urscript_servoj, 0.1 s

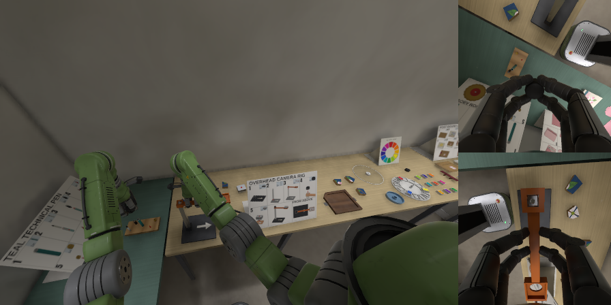R joints -24 13 57 40 124 143 157, 546 9 273, -1 -1 -100, 99 -16 -1, 11, tips 18 -14 146, 18 13 146, -18 13 146, -18 -14 146. L joints 8 8 67 43 105 165 114, 560 263 327, 0 0 -100, -96 -30 0, 6, tips 18 11 146, 18 -11 146, -18 -13 146, -18 13 146. Torso joints 835. Base. Camera 116 -24 911, 73 -23 -64, -30 -95 0
servoj([-0.4193, 0.2356, 0.9925, 0.6931, 2.1562, 2.4980, 2.7423]) # right
rq_move(233) # right
set_thumb([0.018, -0.014, 0.146]) # right
set_index([0.018, 0.013, 0.146]) # right
set_middle([-0.018, 0.013, 0.146]) # right
set_ring([-0.018, -0.014, 0.146]) # right
servoj([0.1358, 0.1420, 1.1727, 0.7537, 1.8257, 2.8828, 1.9900]) # left
rq_move(244) # left
set_thumb([0.018, 0.011, 0.146]) # left
set_index([0.018, -0.011, 0.146]) # left
set_middle([-0.018, -0.013, 0.146]) # left
set_ring([-0.018, 0.013, 0.146]) # left
set_torso([0.835])
set_base([0.000, 0.000, 0.0000])

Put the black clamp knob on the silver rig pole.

servoj([-0.4195, 0.2340, 0.9769, 0.7045, 2.1649, 2.4848, 2.7523]) # right
rq_move(254) # right
set_thumb([0.018, 0.016, 0.130]) # right
set_index([0.018, -0.030, 0.114]) # right
set_middle([-0.018, -0.030, 0.113]) # right
set_ring([-0.018, 0.030, 0.114]) # right
rq_move(255) # left
set_thumb([0.019, 0.004, 0.143]) # left
set_index([0.020, 0.000, 0.142]) # left
set_middle([-0.016, -0.003, 0.141]) # left
set_ring([-0.016, 0.003, 0.142]) # left
set_base([0.000, 0.000, 0.0003])
